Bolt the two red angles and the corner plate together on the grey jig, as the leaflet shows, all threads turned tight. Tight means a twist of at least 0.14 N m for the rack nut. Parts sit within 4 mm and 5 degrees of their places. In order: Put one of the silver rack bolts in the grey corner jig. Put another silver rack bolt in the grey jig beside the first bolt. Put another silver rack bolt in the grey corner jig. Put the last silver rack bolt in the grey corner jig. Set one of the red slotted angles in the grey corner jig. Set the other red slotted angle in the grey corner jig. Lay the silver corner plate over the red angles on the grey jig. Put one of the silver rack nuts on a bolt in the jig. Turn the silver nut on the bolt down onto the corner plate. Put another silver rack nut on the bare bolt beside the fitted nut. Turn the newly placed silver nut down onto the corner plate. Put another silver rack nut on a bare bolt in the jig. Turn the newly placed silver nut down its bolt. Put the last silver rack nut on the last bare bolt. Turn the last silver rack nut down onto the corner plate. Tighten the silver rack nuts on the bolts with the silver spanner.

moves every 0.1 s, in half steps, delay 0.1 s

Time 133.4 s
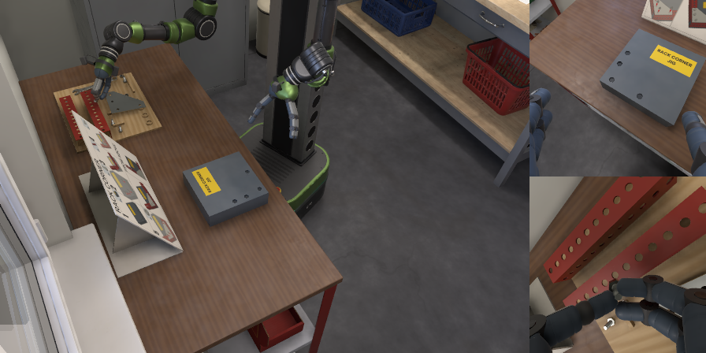C548 R371781587470589465506539592000t500491629i512508631m488505629e453759677 L519753527473577441416511553126t500575645i512426647m488426647e562764615

R600514440489480516500
R572518457492486513500
R542514475
R522510489497496503500
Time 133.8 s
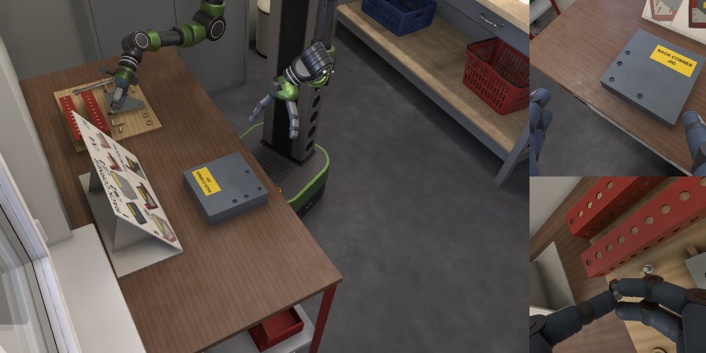C548 R387783577467583456491544589000t500491629i512508631m488505629e462761680 L519753527473577441416511553126t500575645i512426647m488426647e562764615

hold
hold
hold
R501498502
hold
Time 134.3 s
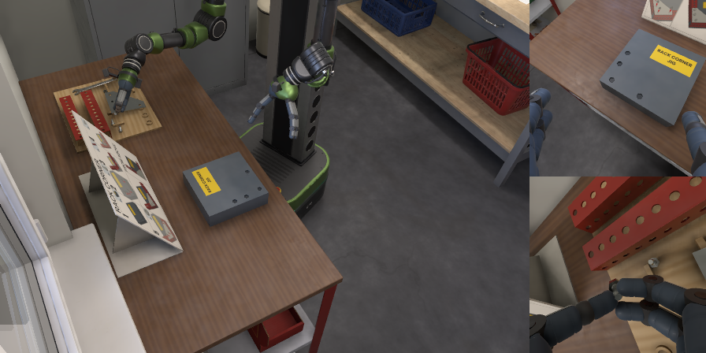C548 R390784575467582454489545589000t500491629i512508631m488505629e463762680 L519753527473577442416511553126t500575645i512426647m488426647e562764615

hold
hold
R499498503
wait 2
B501503500
B502512500
B504525500
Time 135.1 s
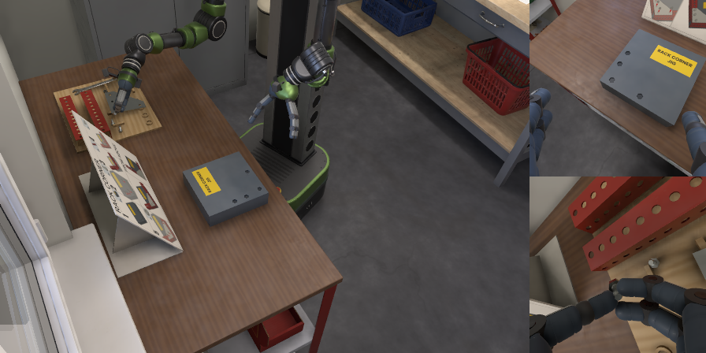C548 R390784575467582454489545588000t500491629i512508631m488505629e463762680 L520752526473577441416511553126t500575645i512426647m488426647e562764614

B507539500
B509550500
B511559501
B511564501
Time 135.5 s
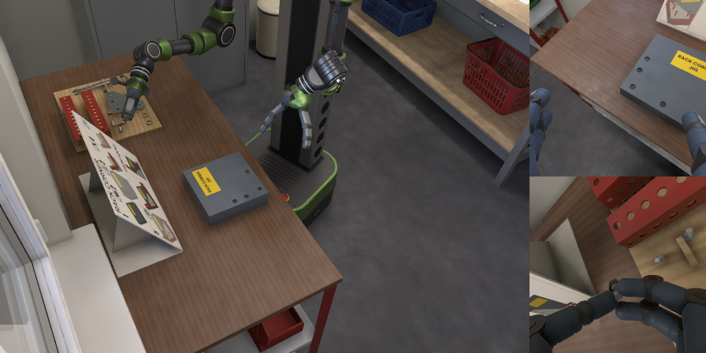C548 R401784562467582454489545588000t500491629i512508631m488505629e472762669 L531753514473577441416511552126t500575645i512426647m488426647e571764604

R501498502 B512566501
B511564500
B511559500
B509552500
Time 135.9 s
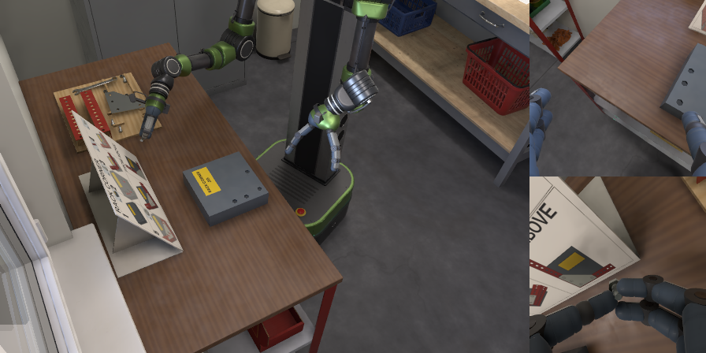C548 R419784541467582454489545589000t500491629i512508631m488505629e490762649 L549753493473577442415511552126t500575645i512426647m488426647e589764584

B507542501
B505531500
B503517500
hold
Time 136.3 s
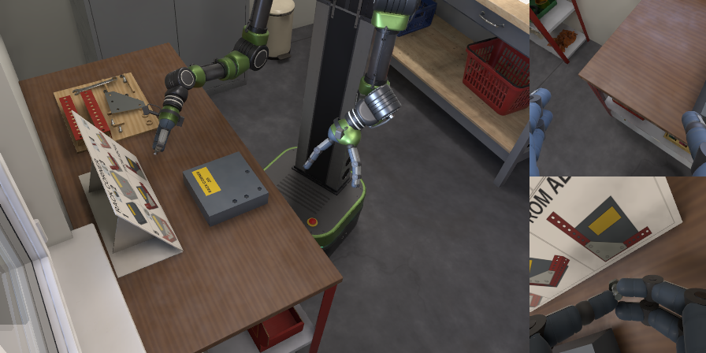C548 R430784528466582454489545589000t500491629i512508631m488505629e502762635 L560753480473577442415510552126t500575645i512426647m488426647e601764570

hold
hold
hold
hold
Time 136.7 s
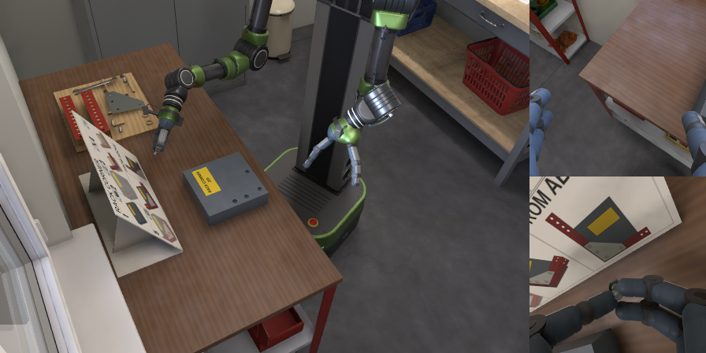C548 R429784529467582454489545588000t500491629i512508631m488505629e503762634 L559752481474577441416511552126t500575645i512426647m488426647e602764569

hold
hold
hold
hold
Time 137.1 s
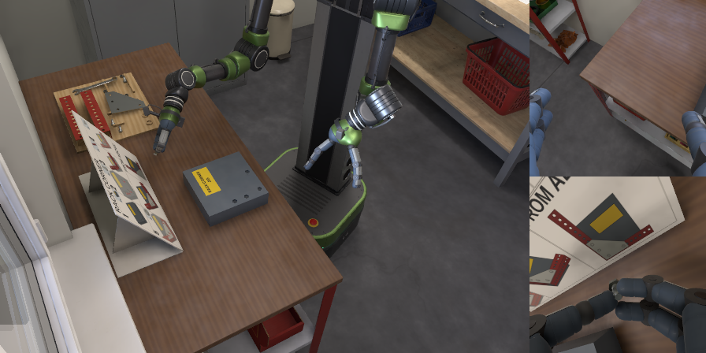C548 R430784528467582454489545589000t500491629i512508631m488505629e503762634 L560753480473577442415511552126t500575645i512426647m488426647e602764569

R511490496502498499500
R525484486506496500500
R554478465513490502500
R581482446520486502500
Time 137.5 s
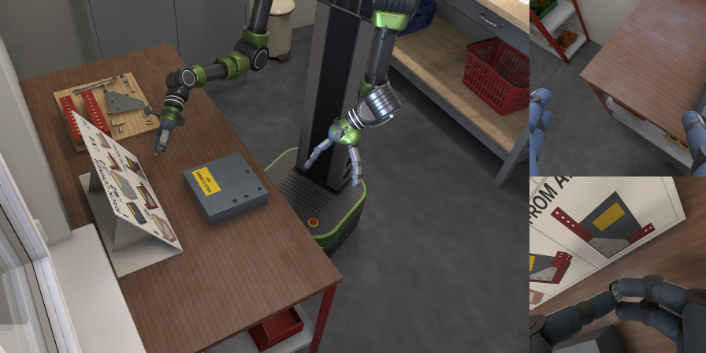C548 R432783527467583455488544589000t500491629i512508631m488505629e503762633 L560753481473577441415511552126t500575645i512426647m488426647e602764569

R602486433524478503500
R616490424526474502500
R622494422527468499500
R623494419529466499500
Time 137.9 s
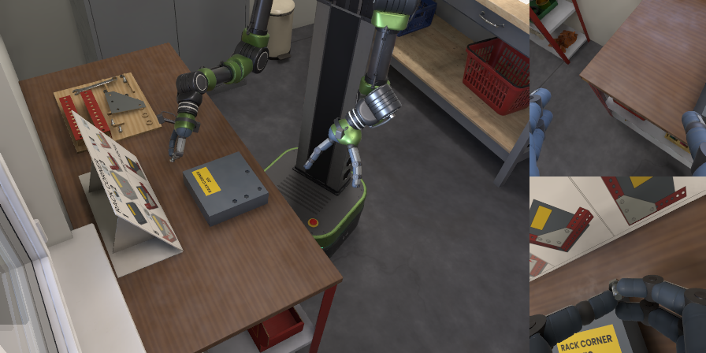C548 R444782519470587461479534592000t500491629i512508631m488505629e503760628 L560753481474577441415511552126t500575645i512426647m488426647e602764569

R619496421531464498500
R617496421533464498500
R611496428537464496500
R607496429539468496500
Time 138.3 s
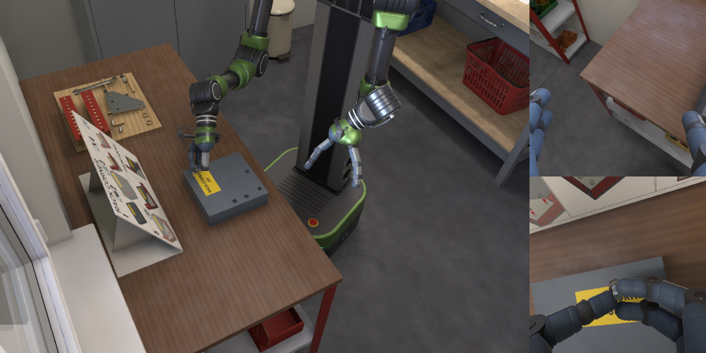C548 R462781507476592470463520591000t500491629i512508631m488505629e503756616 L560753481474577441415511552126t500575645i512426647m488426647e602764569

R600498433540470495500
R598500434542474494500
R598506434542476494500
R597514436540478495500
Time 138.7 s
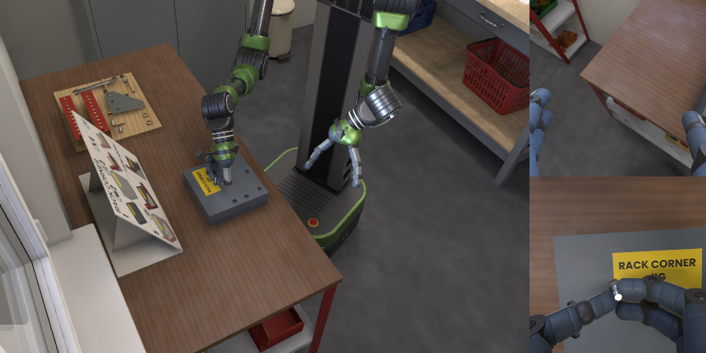C548 R480782495482598489447499585000t500491629i512508631m488505629e503748600 L560753480474577441415511552126t500575645i512426647m488426647e602764569

R579524451532482496500
R556528467522488495500
R530522484
hold
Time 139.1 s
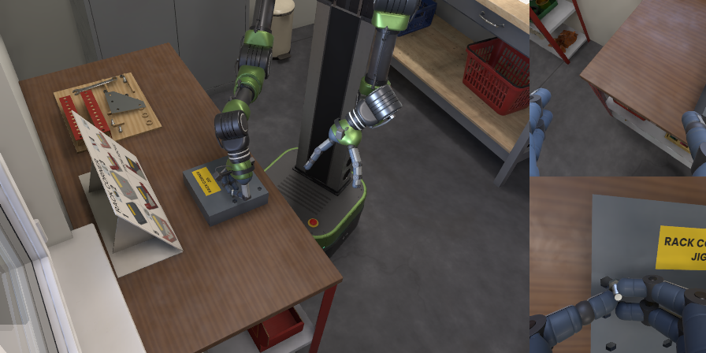C548 R491785488484599504440487579000t500491629i512508631m488505629e506735585 L560753480473577441415511552126t500575645i512426647m488426647e602764569

R504504501500498500500
hold
hold
hold
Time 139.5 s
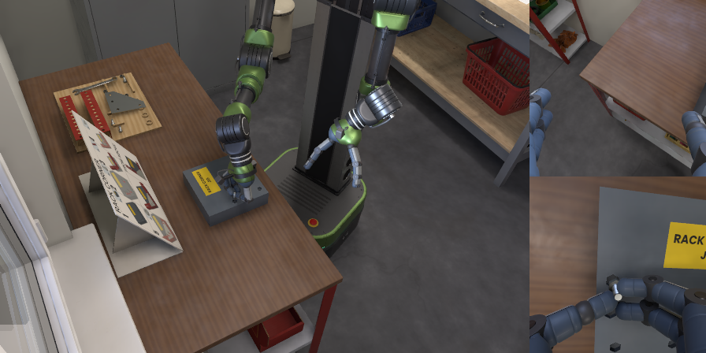C548 R493787487485599506439486578000t500491629i512508631m488505629e506734583 L560753481473577441415511552126t500575645i512426647m488426647e602764569

R501500502
R501504502
R500508500498498501500
R500510500
R500510500
